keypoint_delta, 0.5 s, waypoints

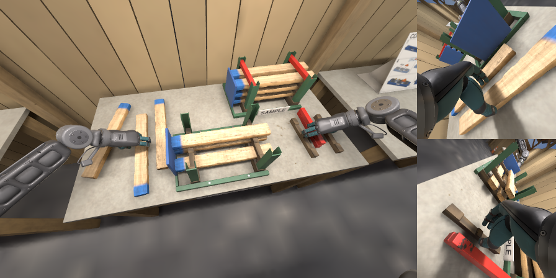R 477 548 349, -5 95 32, -99 1 -17, 31, tips 15 23 124, 24 70 126, 6 70 125, -10 40 66. L -314 552 287, -7 95 31, -98 0 -22, 65, tips 15 -7 124, 23 -87 125, 7 -87 125, -10 -40 66. Base. Head -10 60. Camera 606, 0 87 50, 100 0 0

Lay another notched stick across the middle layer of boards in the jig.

R500500500496500499505500501t500500500i500500500r500500500 L501533499527500505472500494t500493500i500509501m500510500r500500499 B500500500
